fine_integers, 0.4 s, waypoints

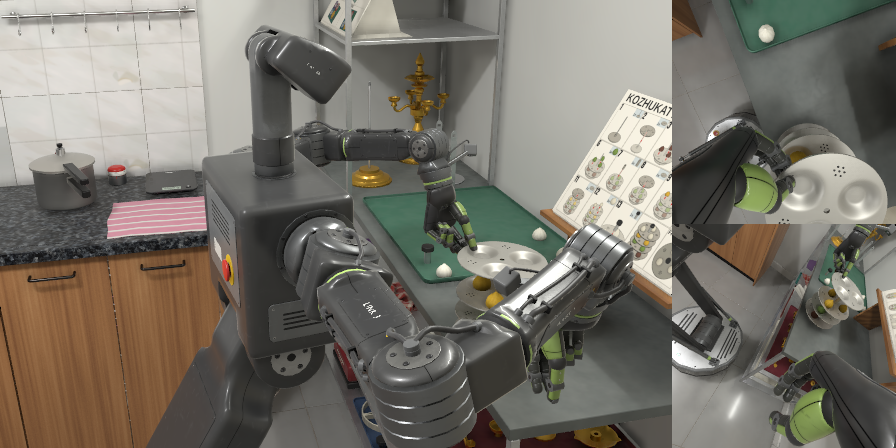R 279 -379 223, -7 -22 -97, 26 94 -23, 18, tips 15 31 124, 23 63 126, 6 63 125, -10 40 66, -21 39 60. L 461 128 190, 21 -82 -53, 5 -53 84, 0, tips 17 -44 122, 23 -57 125, 8 -55 124, -11 -43 55, -22 -42 51. Base. Camera -280 -1071 800, 33 87 -37, 93 -36 -1
27876,-37944,22264,-4137,-30550,3516,1767,1495,3059,12441,2332,6342,12569,607,6309,12535,-1012,4042,6604,-2113,3898,5966,46149,12768,19025,21312,1742,1954,0,1735,-4431,12175,2342,-5678,12473,842,-5500,12375,-1052,-4334,5543,-2203,-4197,5058,0,0,0

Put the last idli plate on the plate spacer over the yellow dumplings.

27875,-37942,22269,-4144,-30567,3532,1747,1486,3154,12441,2333,6337,12570,599,6282,12510,-1018,4072,6591,-2079,3896,5963,46277,13098,18381,21082,1757,1929,0,1825,-6616,10997,2168,-4725,12121,532,-4228,11672,-1023,-4281,5558,-2150,-4170,5091,17,-41,7
